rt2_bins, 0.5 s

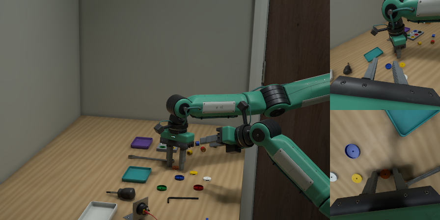R 809 -58 13, 3 5 -100, 82 -57 -1, 38. L 712 90 151, 72 -59 -37, -69 -61 -39, 37. Camera 852 1678 700, 0 -96 -27, -100 -1 3

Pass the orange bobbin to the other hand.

0 128 129 132 128 128 128 220 128 128 128 128 128 128 170
